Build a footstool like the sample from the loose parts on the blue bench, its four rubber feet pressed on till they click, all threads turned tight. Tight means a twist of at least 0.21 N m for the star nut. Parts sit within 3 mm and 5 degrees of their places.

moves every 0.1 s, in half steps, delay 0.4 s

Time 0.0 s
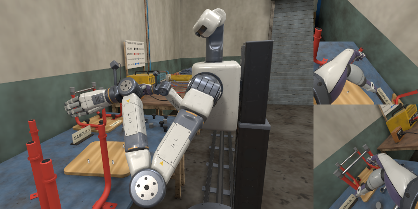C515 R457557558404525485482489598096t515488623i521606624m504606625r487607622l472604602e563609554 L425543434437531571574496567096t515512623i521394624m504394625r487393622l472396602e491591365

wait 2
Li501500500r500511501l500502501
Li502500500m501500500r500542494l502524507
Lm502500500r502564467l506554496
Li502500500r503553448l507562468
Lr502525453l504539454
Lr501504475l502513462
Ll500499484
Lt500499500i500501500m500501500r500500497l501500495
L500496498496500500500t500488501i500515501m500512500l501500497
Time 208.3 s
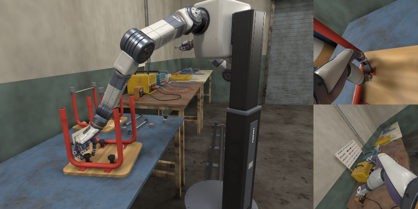C515 R543487659410525535533489594096t515488623i521606624m504606625r487607622l472604602e632540603 L416607446500600500588500547035t516479624i524428625m506428625r490460559l478460554e483494431

L502500500498404498500r500500502
L502500500500404498500t500496500i500505500m500505500r500500502
L500500500500406500500m500505500
L500502500498412500500t500496500i500505500m500505500
L502502502498442500500t500496500i500505500m500505500
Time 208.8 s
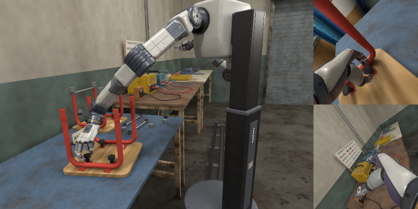C515 R543487659410525535533489594096t515488623i521606624m504606625r487607622l472604602e632539602 L416607445499600501526500597039t515480624i524426625m506426625r490460564l479461559e483508441

Lt500501500i500505500m500505500
L502498498500496500500i500501500m500505500
Lt500498499i499502499m500501499
Lt501490498i499505498m500504498r500499498l501500498
L498500500498518500500t501484497i499507498m500506497r500500497
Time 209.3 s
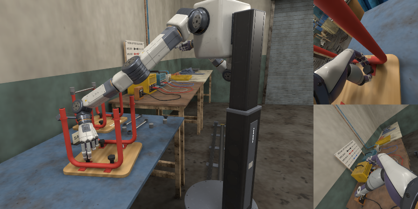C515 R542487659410525535533489594096t515488623i521606624m504606625r487607622l472604602e632539602 L416607446500600500452499588028t515475624i524432626m506432626r490460566l478461560e476517463

L498500500498552500500t501488498i499506499m500505498l501500497
L498500498500580500500r500500497l501500497
L498500498502600500500t501489498i499507499m500506498r500500497e531458398
L498500498500612500500i499507498l500500498
L500500500500618500500t502487497r500500497l500500498
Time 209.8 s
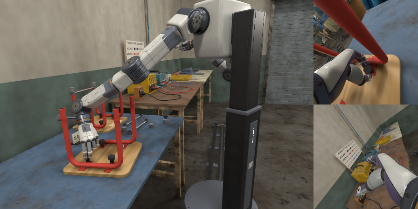C515 R542487659410525535533489594096t515488623i521606624m504606625r487607622l472604602e632539602 L417607446500600500455500589025t515475624i524434625m506434625r490460564l479461558e476517462

L500500502500618500500t502484496i499507498m500506498l500500498
L500500502500618500500r499500497l500499498
L500500502500614500500t500489498i500506499m500504499r499499498l500499498
L502500502502578498500t500489497
L502500502502536498500t500491498r500499499
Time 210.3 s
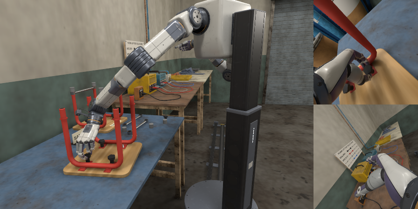C515 R543487659410525535533489594096t515488623i521606624m504606625r487607622l472604602e632540602 L416607445500600500538500593025t515475624i523434625m506435625r491460560l479461555e483507439

L500502502502510500500t500497499i499503499m500502499r500501500
Lt500501500i499500500m500500499r500501501l500500501
L502500502500502500500t500503500i499497500m500498500
L502500502500496500500t500505500i500495500m500496500
L498502500500466500500t500506500i500494499m500493500r500500503l500500502e497512510
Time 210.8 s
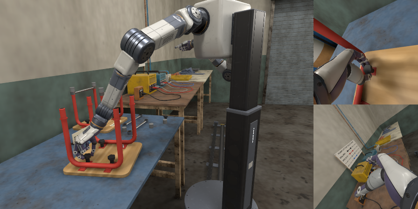C515 R543487659410525535533489594096t515488623i521606624m504606625r487607622l472604602e632540602 L416607445501600500591500540025t515474624i524433626m507434626r490459557l479460552e483493430

L498502500500430500500t500504500i500495499m500493499r500500504
L498500500500410500500i500498500m500496500r500501503l501502503
L500500500500404500500m500499500r500500502l501502503
L500500500500404500500r500500502l501501503
L502500500500402500500m500501500r500500502
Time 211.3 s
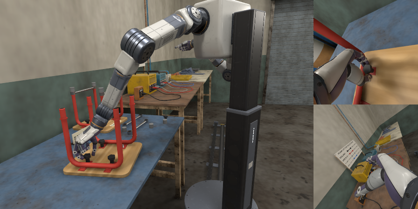C515 R543487659410525535533489594096t515488623i521606624m504606625r487607622l472604602e632540602 L417607446500600500589500546035t515479624i524428626m507429625r490460559l478460553e483494431

L502500500500404500500r500500502l500500502
L500500500498404500500t500496500i500505500m500504500r500499503l500500502
L500500500498404498500m500505500r500499502
L500500502500408498500t500496500i500506500m500505500
L504502502500436498500t500497500i500506500m500505500
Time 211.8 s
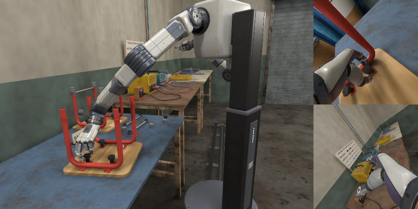C515 R543487659410525535533489594096t515488623i521606624m504606625r487607622l472604602e632540602 L416607445500600501528499596040t515481624i524426626m507426625r490461564l479461558e484508441

L504502502500470500500t500497500i500506500m500505500
L502500498498492500500t500497500i500501499m500505500
Lt500499500i500500499m500505500
L498500500500524500500i500503499m500501500
L498500500500558500500t501493498i499507499m500503498r500500499l500499499e531490424
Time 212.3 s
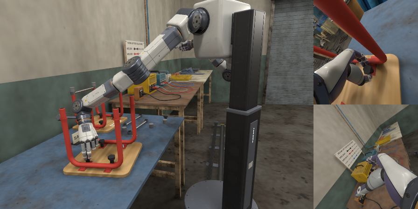C515 R542487659410525535533489594096t515488623i521606624m504606625r487607622l472604602e632540602 L416607446500600501453499588030t515477624i524432626m506431625r490460566l479461560e476517463

L498500500500584502500t501488497i499509498m500505497r500500497l501500497
L500500500500592500500t501486497i499509498m500507497
L500498500500594500500t501489498i499507499m500506498r500500497l501500497
L500498500500594500500r500500497l501500497
L500500502502594500500t501487497i498507498e505434438
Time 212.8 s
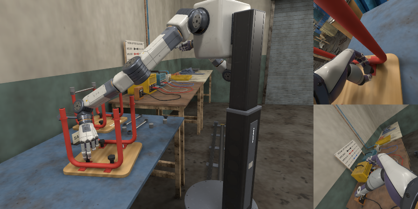C515 R542487659410525535533489594096t515488623i521606624m504606625r487607622l472604602e632540602 L416607446500600500466500594026t515476624i524434625m506434626r490460566l479461559e478517457

L500500502502596498500r500500497l500500498
L500500502500594498500t500486497i499509498m500507498r500500497l500500498
L500500502500594500500m500507497
L502500502502572500500t500485496i499510497m500508497r500499498l500499498
L504500502502538500500i498509497
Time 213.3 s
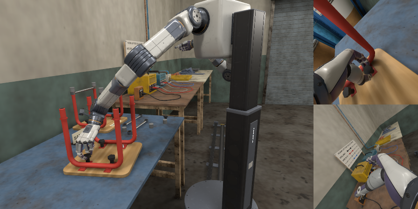C515 R543487659410525535533489594096t515488623i521606624m504606625r487607622l472604602e632539602 L416607445500600500546500589025t515475624i524435626m506435625r490460561l480461555e484505437

L502500502502512500500t500493499i499505499m500504499
L502500502t500501500i499500500m500501500r500501501l500501501
L502500502500502500500t500503500i500498500m500498500l500501501
Lt500505500i500496500m500496500
L500502500500478500500t500508500i500492499m500492499r500500502l500500502
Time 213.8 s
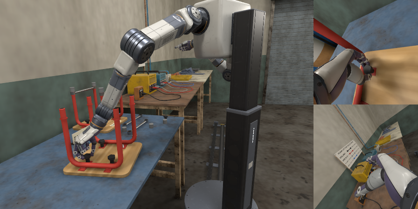C515 R542487659410525535533489594096t515488623i521606624m504606625r487607622l472604602e632539602 L416607445500600500591500541024t515474624i525434626m507435625r491460558l479460552e483493431

L498500500502440500500t500504500i499492499m500493499r500500502
L498500500500412502500i499495499r499499504l500499504
L498500500500404500500i499500500m500499500r499499504l500500503e499558536
L500500500500404500500m500501500r500500503l500500504
L500500500500402500500r500500502
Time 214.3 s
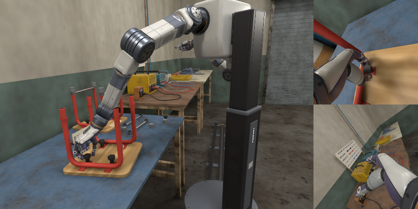C515 R543487659410525535533489594096t515488623i521606624m504606625r487607622l472604602e632539602 L417607446501600500591500542034t515478624i525429626m506429626r491461559l479461553e483494431

L502502500500402498500i500501500r500500502
L500500500500404498500i500501500m500501500l501500501
L500500500498406500500t500496500i500505500m500505500
L500500500498408500500r500500501
L502500502498426500500t500496500i500505500m500505500
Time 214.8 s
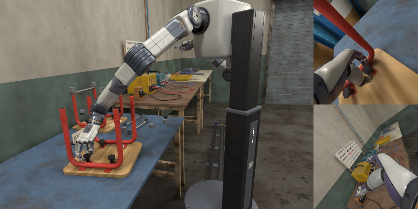C515 R543487659410525535533489594096t515488623i521606624m504606625r487607622l472604602e632539602 L416607446499600501533499594040t515480624i524426625m506426625r490460564l478461558e484507440

L502500502500462498500t500496500i500505500m500505500
L502500500i500505500m500505500
Lt500496500i501500500m500505500
Lt500497499i500502499m500501499
L500500500498506500500t501490498i499504499m500503499r500499498l500500498
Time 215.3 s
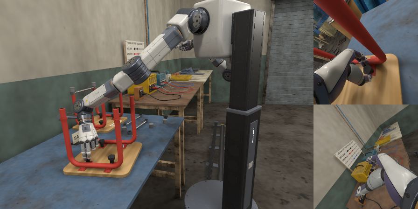C515 R542487659410525535533489594096t515488623i521606624m504606625r487607622l472604602e632539602 L416607446499600501456499590031t515477624i524431625m506431625r490460566l479461559e477517461

L498500500498536500500t501485496i499507498m500505497r500500497
L498500498500568500500t501488497i499505499m500505498l501500497
L500500496502592500500t501488497i499507498m499507498r500500497e535468399
L500498496502604502500t501486497i499508498r500500497l501500497
L498498498500614500500t501484496i499508498m500507498
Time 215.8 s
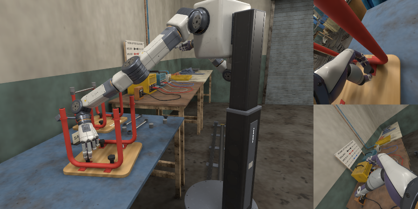C515 R543487659410525535533489594096t515488623i521606624m504606625r487607622l472604602e632539602 L417607446500600501453500588027t515475624i524433625m506433625r490460566l479461559e476517463

L498500500500618500500t501482495r500500497l500500498
L498500502500618500500t500482495l500500498
L500498502500618500500r500499497l500500498e494422453
L502500502500598500500
L502500502502558498500m500507497l500499498
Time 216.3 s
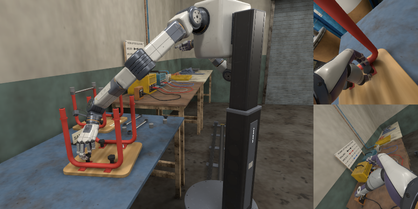C515 R543487659410525535533489594096t515488623i521606624m504606625r487607622l472604602e632539602 L416607445500600500528500596025t516475624i524434625m506435625r490460561l479461555e483509441

L502500502502522498500t500491498i499505499m500504498l500499500
Lt500499500i500501500m500501500r500500501l500500501
L502500502500502500500t500503500i500498500m500499500
L500500502500502500500t500505500i500497500m500497500
L500500500500486500500t500506500i500495500m500493500r500501502l500500501
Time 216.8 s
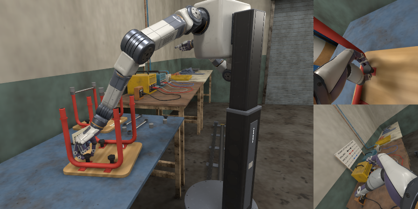C515 R542487659410525535533489594096t515488623i521606624m504606625r487607622l472604602e632540602 L416607445500600500591500542025t515474624i524434625m506434625r490459558l479460552e483494431

L498500500500450502500i500494500m500493500r500501504l500501504
L498500500500418502500t500502500i500496500m500495500
L500500500500406500500m500499500r500499503l500500504
L500500500500404498500r500499504e496558544
L500500500500404498500m500501500l501500502
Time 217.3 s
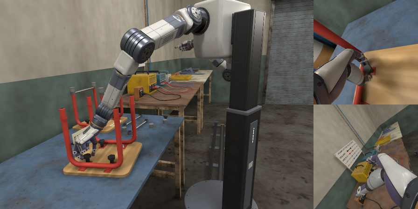C515 R543487659410525535533489594096t515488623i521606624m504606625r487607622l472604602e632540602 L417607446501600500591499542033t515478624i524430625m506430625r491460559l479460553e483494431

L500500500500404500500
L502500500500404500500
L500500500498404500500t500496500i500505500m500505500
L500500500498408500500
L502502502500422498500t500496500i500505500m500505500
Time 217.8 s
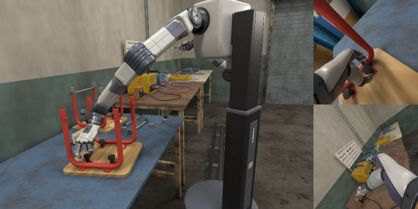C515 R543487659410525535533489594096t515488623i521606624m504606625r487607622l472604602e632540602 L416607445500600501536499593039t515480624i524426625m506426625r491460565l478461558e483507439

L502502502500454498500t500497500i500506500m500505500
L502500502498480500500t500497500i500505500m500505500
L502498498498494500500i500501500m500505500
L500498498500508500500t500499500m500501499
L498500498500540500500t500495499i499505499m500502499
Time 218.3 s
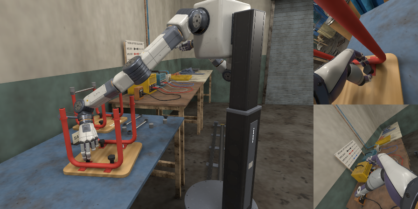C515 R542487659410525535533489594096t515488623i521606624m504606625r487607622l472604602e632540602 L416607446500600501454499589030t515476624i524431625m506431625r491460566l479461559e476517463

L498500498500570502500t501489498i499508498m500504498r499500497l500500498
L500500500500588500500t501488497m500506498e534472405
L500498500500592500500i499507498m500506498l501500497
L500500500500594500500t500488497i499507498r500500497l501499497
L500500500500594500500t500487497i499508498m500506498
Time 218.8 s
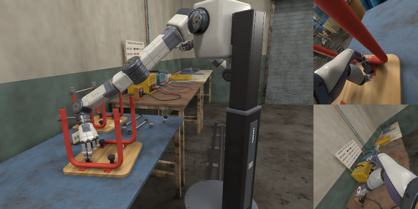C515 R542487659410525535533489594096t515488623i521606624m504606625r487607622l472604602e632540602 L416607446500600500465500594026t515475624i524433626m506434625r491460566l479461559e480517455

L500498502500596500500t500485497m500507498r500500497l500500498
L500498502502596500500t500484496i499509498m499508497r500500497l500500498
L500500502502596498500t500484496l500500498
L500500502500588498500r500499497l500499498e494444475
L502500500500558500500l500499498
